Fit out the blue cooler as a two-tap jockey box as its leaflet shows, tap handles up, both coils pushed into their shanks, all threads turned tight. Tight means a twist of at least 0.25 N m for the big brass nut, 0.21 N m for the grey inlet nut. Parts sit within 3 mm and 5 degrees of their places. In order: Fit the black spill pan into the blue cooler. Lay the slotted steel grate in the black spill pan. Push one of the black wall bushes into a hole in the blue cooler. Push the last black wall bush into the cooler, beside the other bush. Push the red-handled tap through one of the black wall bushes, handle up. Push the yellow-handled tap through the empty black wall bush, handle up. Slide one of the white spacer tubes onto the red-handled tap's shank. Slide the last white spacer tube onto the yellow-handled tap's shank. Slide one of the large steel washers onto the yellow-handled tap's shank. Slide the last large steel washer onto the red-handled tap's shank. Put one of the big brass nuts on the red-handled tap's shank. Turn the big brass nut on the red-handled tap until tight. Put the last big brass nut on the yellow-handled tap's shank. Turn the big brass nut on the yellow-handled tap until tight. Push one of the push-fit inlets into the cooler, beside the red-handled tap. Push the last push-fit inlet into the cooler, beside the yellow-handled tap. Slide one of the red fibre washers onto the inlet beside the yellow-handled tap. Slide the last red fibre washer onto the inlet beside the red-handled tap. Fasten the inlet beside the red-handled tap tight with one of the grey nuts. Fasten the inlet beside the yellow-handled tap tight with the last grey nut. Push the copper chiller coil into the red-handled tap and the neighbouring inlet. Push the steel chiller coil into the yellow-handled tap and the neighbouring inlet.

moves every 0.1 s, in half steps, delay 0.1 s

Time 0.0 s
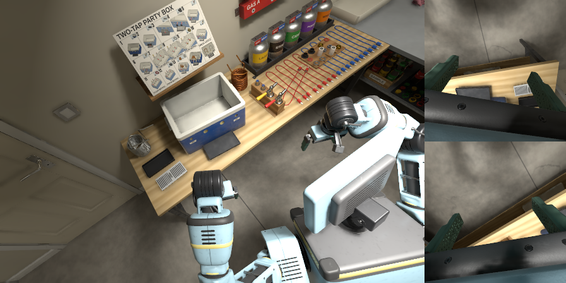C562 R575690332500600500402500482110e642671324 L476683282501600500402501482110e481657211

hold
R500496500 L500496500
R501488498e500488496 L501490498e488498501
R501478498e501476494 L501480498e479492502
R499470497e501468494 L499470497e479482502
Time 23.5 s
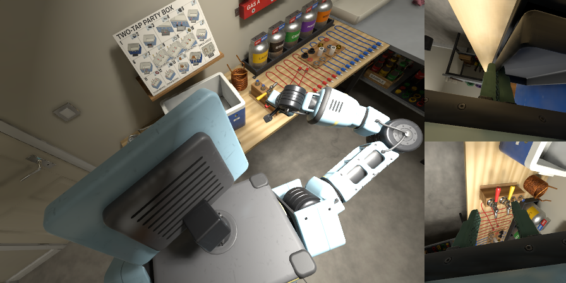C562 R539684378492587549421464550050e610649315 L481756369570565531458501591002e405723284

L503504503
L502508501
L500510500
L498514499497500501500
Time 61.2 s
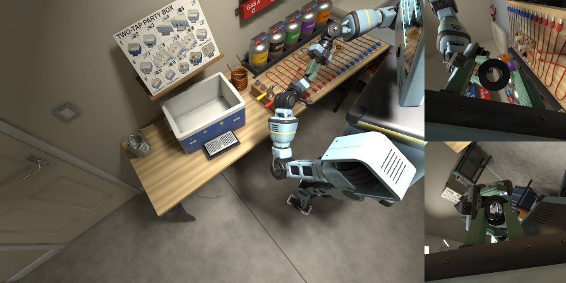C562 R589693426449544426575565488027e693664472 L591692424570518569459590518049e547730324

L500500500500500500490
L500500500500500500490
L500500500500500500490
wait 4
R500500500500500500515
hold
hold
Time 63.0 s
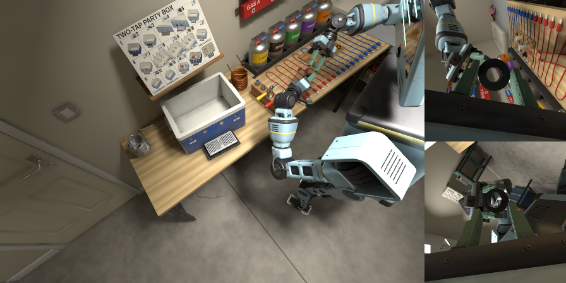C562 R595688434449544426575565487042e699663470 L592692424570518569459589518048e547730325

hold
hold
R513516526510500498500 L470506489499496502500e496504480
R526534554520500496500 L436512475498490504500
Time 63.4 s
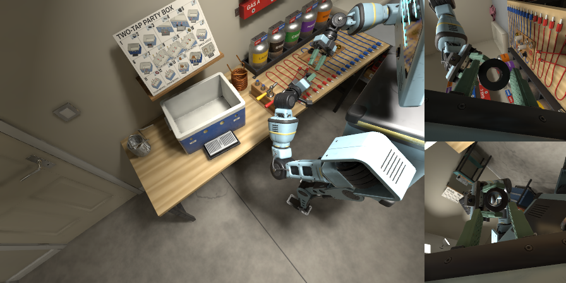C562 R596690436450546427575565489042e700663470 L589693423569519570458589517048e547730323

R536548580529500494500 L407520462498486504500
R541560593535500490500 L389524454499484506500
R546564602540502490500 L379524451497482507500
R547562603540500490500 L379522451497482507500
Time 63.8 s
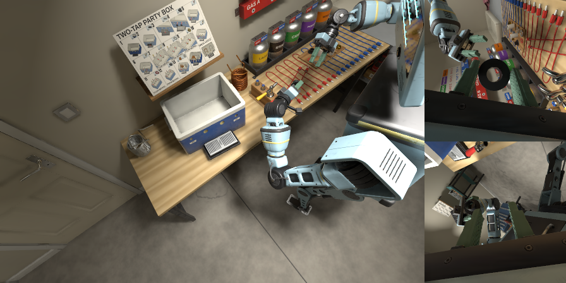C562 R603700452452563438578562503042e705663468 L570697415561522576454588512048e540730308

R548562606540500490500 L381524452498482505500
R547562605539500491503 L381526452498482505500
R548562608540502490500 L379524451498482505500e486490443
R548562606540502490500 L379524451497482507500
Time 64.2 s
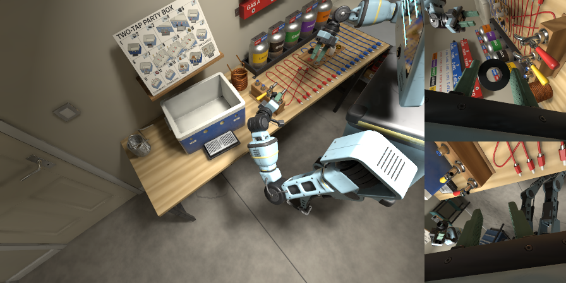C562 R614713475457580459582554519045e708663467 L543703405549526583449586503048e535727294

R548562606540500490500e505498498 L379526451497480507500
R547558605539500491500 L379522451497480507500
R546556607539502491500 L379524451498482505500
R548558608540502490500 L379522451498482505500
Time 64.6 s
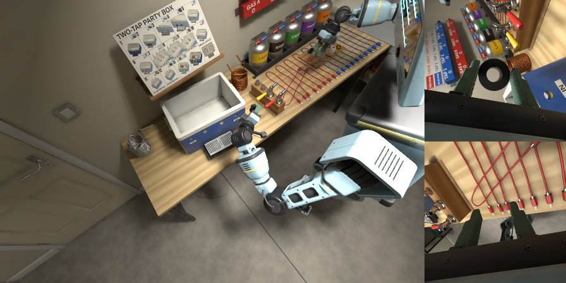C562 R624726498463591484586540532045e709664466 L517708395535530589445583494048e532724285

R547558609540502490500 L379524451497480507500
R547556609540500490500 L379524451497480507500
R548556608541500492500 L379524451498480505500
R546556607541500492500 L379524451498480505500
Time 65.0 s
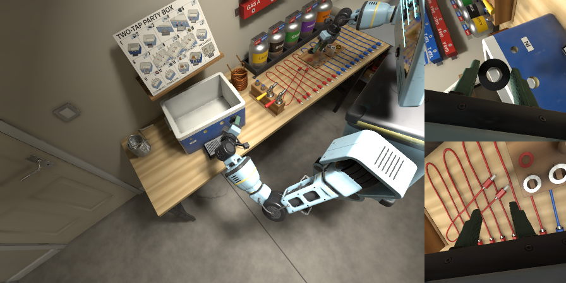C562 R636740524471594515588521542045e708666467 L487714383520533592443580483048e529720281

R546554607540502490500 L378524449497480507500
R545550604539502491500e473514510 L382524450497482507500
R534542584534500493500e473512510 L404518460498484505500
R525528560524500496500 L433514474498488504500
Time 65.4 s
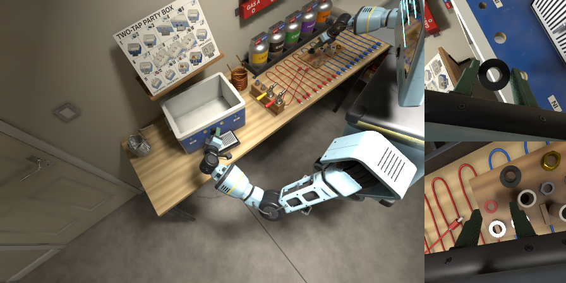C562 R645749543476590537589505544045e703669469 L465719375508535593442578475048e524714283

R513518530512500497500 L465510486
hold
R497500501502500501500
L500500500
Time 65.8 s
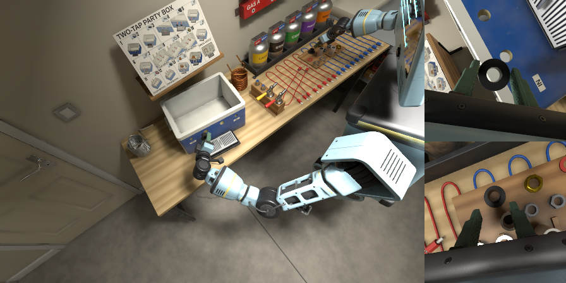C562 R647752549478587544589500545045e701671469 L458720372504536593442577472048e523713284

L500500500
R498504504
R492528514
R486552522
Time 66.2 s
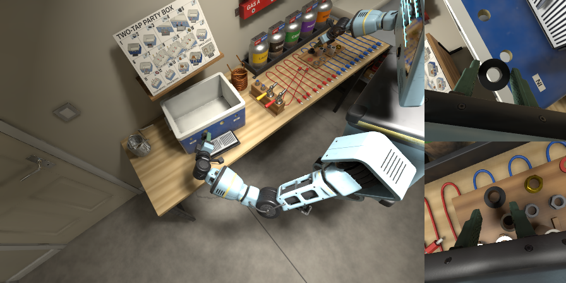C562 R646756551478587544589500545045e699672470 L458720372504536593442577472048e523713284

R483560523500502500500
R485550524502502501497
R489540519
R493532515500500500500
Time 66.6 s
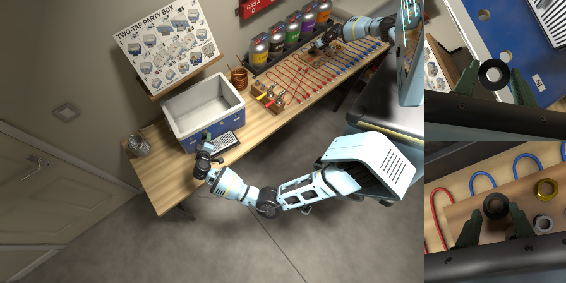C562 R644766555478587545590500544042e688680472 L458720372504536593442577472048e523713284

R496516509
hold
hold
R500500500500500500460
R500500500500500500460
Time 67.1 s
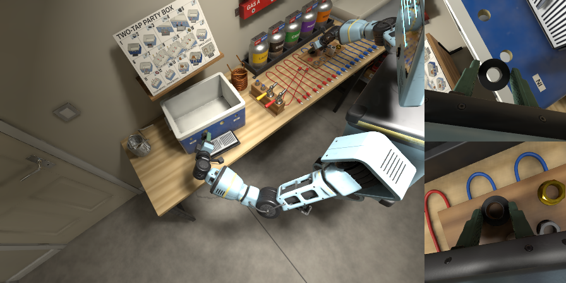C562 R643768556478587545590500544042e685682472 L458720372504536593442577472048e523713284

R500500500500500500460
hold
hold
hold
R500478500 L501500498497498501500
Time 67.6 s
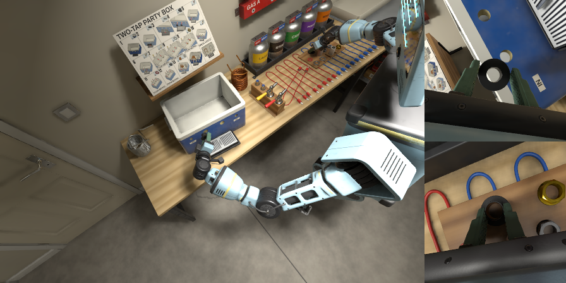C562 R643768556478587545590500544027e685682472 L458720372504536593442577472048e523713284

R500454500 L500500496
R502432501 L500498496
R503428499
R500450500
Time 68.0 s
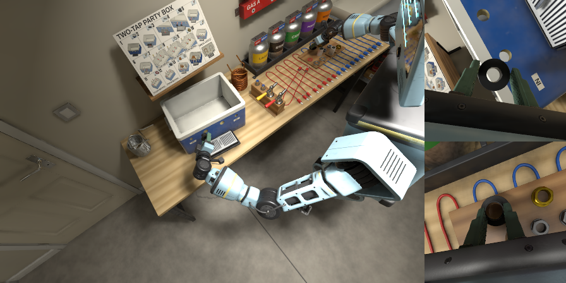C562 R644755556478586545590500544027e691675472 L458720371503537593442576471048e523713283

hold
hold
hold
L505522513
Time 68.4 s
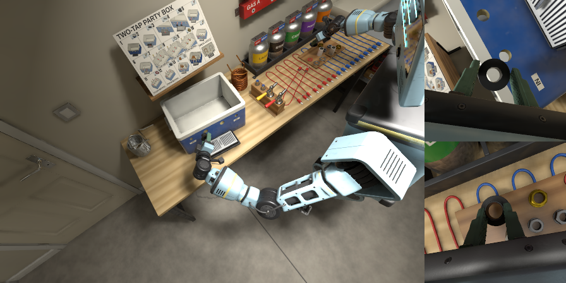C562 R643753556478587545590500544027e692674472 L458720372503537593442576471048e523713283

L510546527502502501500
L512558536
R500500500 L508552536
L500536533500500500500
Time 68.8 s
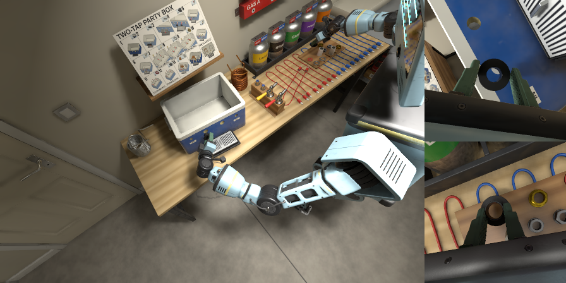C562 R643753556478587545590500544027e692674472 L460730378504536593442576472048e525717288

L495520531
L494506519
hold
hold
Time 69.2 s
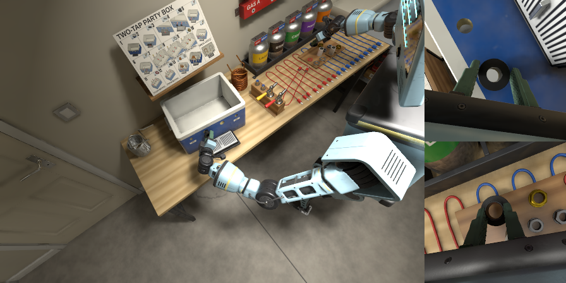C562 R643753556478587545590500544027e692674472 L460733383504536593442576472048e525717293

hold
L500500500
hold
L499500502501502498500
L497498503
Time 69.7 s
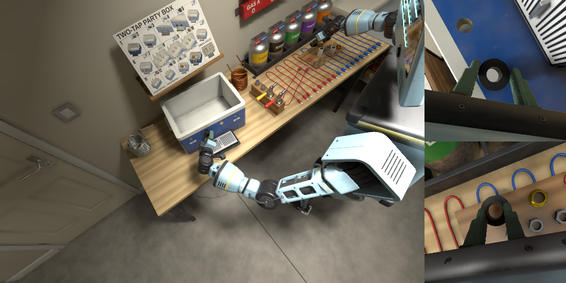C562 R643753556478587545590500544027e692674472 L459733383504536593442577473048e524716293

L495498506
L496500509498500499500
L496500509
L496500509
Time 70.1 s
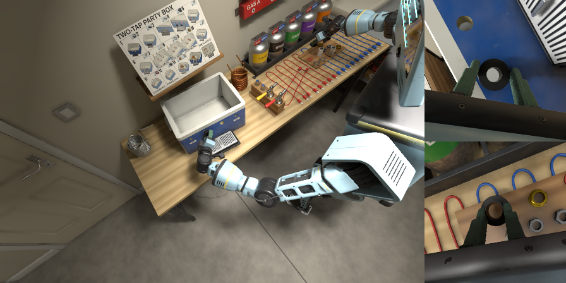C562 R643753556478587545590500544027e692674472 L458733384505537593442577473048e523715295

L496502509
L496502509
L496500509
L497500507
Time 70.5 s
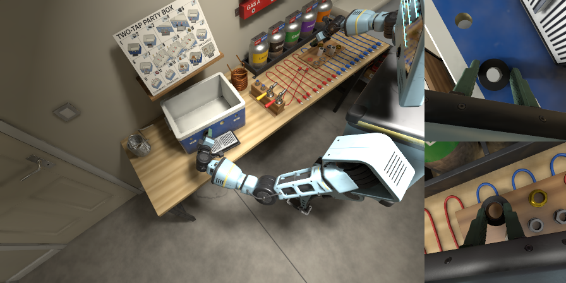C562 R643753556478587545590500544027e692674472 L458733386505537593442577473048e522714297

L497500507
L496500509
L497500507
L500500500
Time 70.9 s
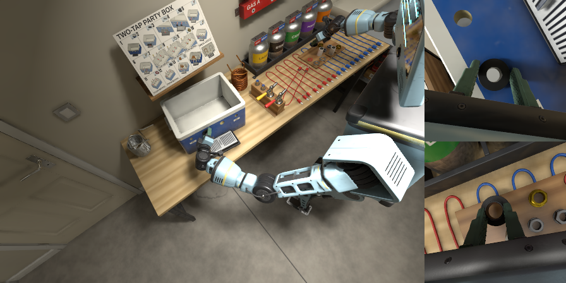C562 R643753556478587545590500544027e692674472 L457733387505537593442577473048e522714299

hold
hold
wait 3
L500500500500500500510
L500500500500500500508
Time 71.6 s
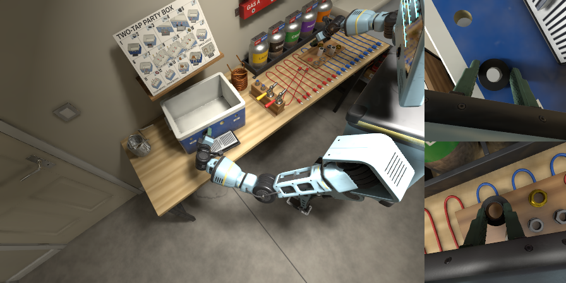C562 R643753556478587545590500544027e692674472 L457733387505537593442577473048e522714299

hold
hold
hold
L502500495
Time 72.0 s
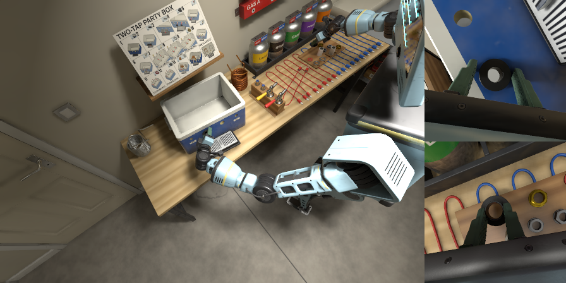C562 R643753556478587545590500544027e692674472 L457733387505537593442577473056e522714299

L507500484
L507500484
hold
hold
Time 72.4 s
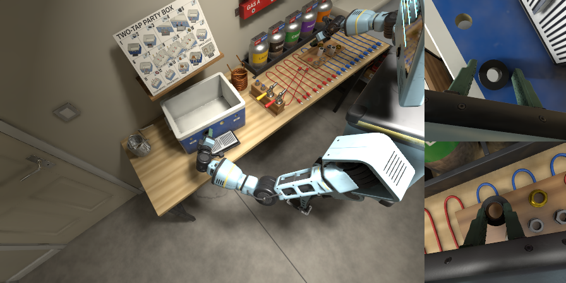C562 R643753556478587545590500544027e692674472 L458733385505537593442577473056e523715296

L500500500500500500474
hold
L500500500
hold
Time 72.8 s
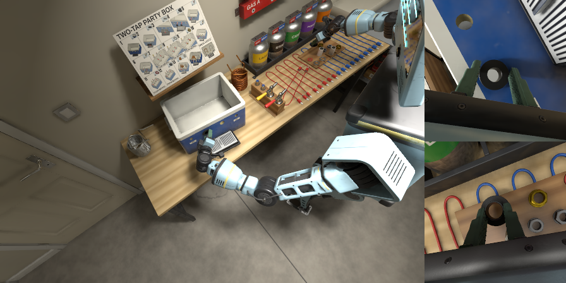C562 R643753556478587545590500544027e692674472 L458733385505537593442577473031e523715296

hold
L498500504
L497500507
L496500509
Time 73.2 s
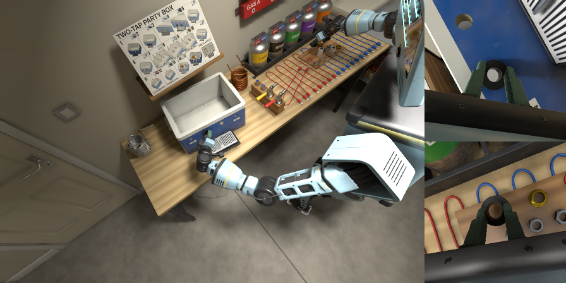C562 R643753556478587545590500544027e692674472 L458733385505537593442577473030e523715297

L497500507
L498500505
L496500505
hold
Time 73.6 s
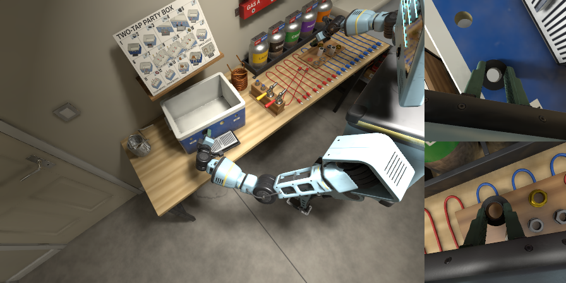C562 R643753556478587545590500544027e692674472 L457733387505537593442577473030e522714298

L498500504
hold
hold
R488490473490500502500 L509498484
R476478443480500504500 L526496468500502500503
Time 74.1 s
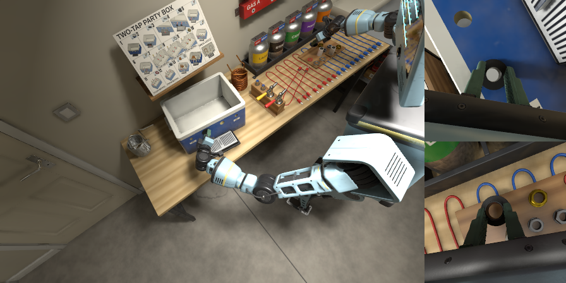C562 R643753554477588542590502544027e693673472 L458733386505537593442577473030e523715297

R466464416473500505500 L560488470501506498500
R459456398468498507500 L590474491502512496503
R456454390465498510500 L610466515502516495500
R456454390463500509500 L617460532503520493504
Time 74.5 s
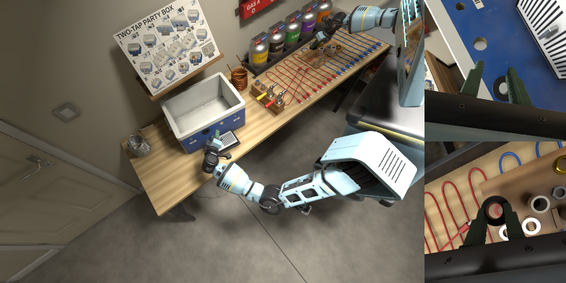C562 R634744534472593523589516543027e701668470 L475728383512536593442578477036e529721286

R454454389463500509500 L620460540503522493500
R452452388463498509500 L620460540503522493504
R455452387463498509500 L621460538504520491500
R454452389463498509500 L619460537504520491504
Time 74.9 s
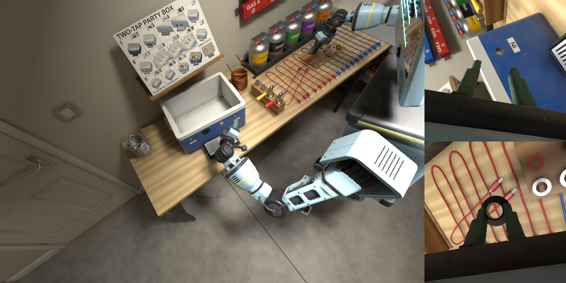C562 R623733507465594495587534536027e705666468 L504718392530532590445583489048e534725285

R454450389464498508500e503486499 L619460537503520493500
R454448389464498508500 L619460537502520495504
R454448389463498509500 L618458536503520493500
R454450389463500509500 L618458536503520493504
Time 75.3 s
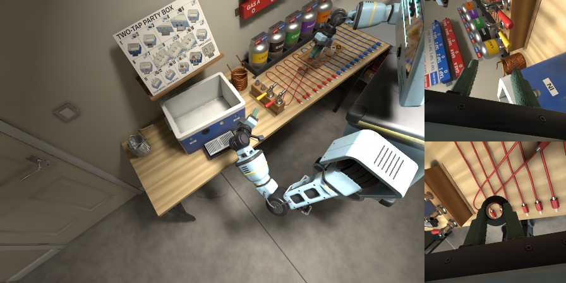C562 R615723486460588474585546527027e705664468 L527710398542529586447585497052e536727288

R454448389463500509500 L619458537503520493500
R454446389463498509500 L618460536503520493504
R454446389463498509500 L616460535503520493500
R454446389463498509500e486496507 L618458534503520493504
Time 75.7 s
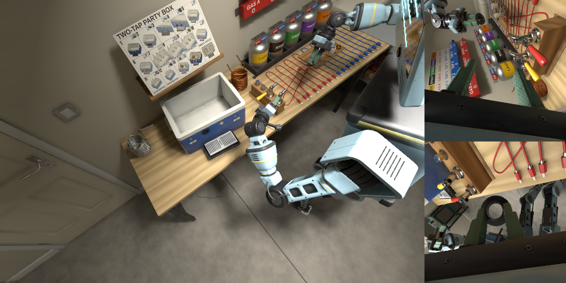C562 R604710460455573449581558512027e703664469 L556700406557524578453588508064e538729298

R455448391463498509500 L617460534503520493500
R455446391463500509500 L614460535503518493500
R456444394463500509500 L590466528502514495500
R457446397465500508500 L568476520502512496500
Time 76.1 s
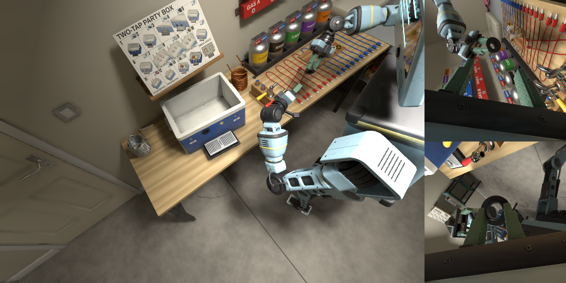C562 R594699437451554432577564496027e698664471 L578692412567519571458590515064e542731312

R464456415473500507500 L533488509
R474468437480500506500
R486482467488500503500 L500500500
hold
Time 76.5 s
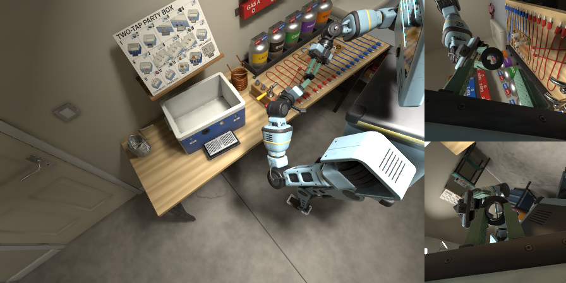C562 R589693426449544426575565487027e694666472 L581691413569519570459590516064e542730315

hold
hold
L518500519502502501500
L536502536503504499500
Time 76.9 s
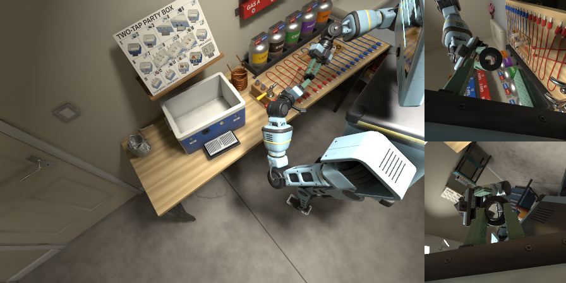C562 R589693426449544426575565487027e694666472 L583691416570518569459589518064e543730316

L543502541
L535504538502502501497
L526504530
L521506521
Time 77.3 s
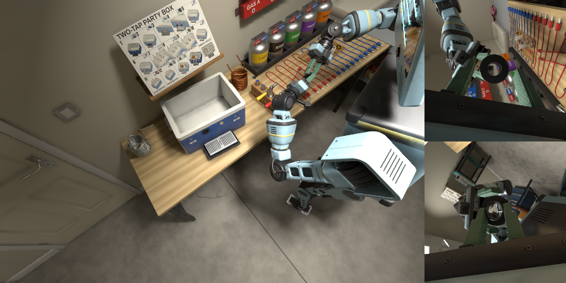C562 R590693426449544426575565487027e694666472 L590692423571518569459589519061e547730324

L513504510
hold
L500500500
L498500499500500500460
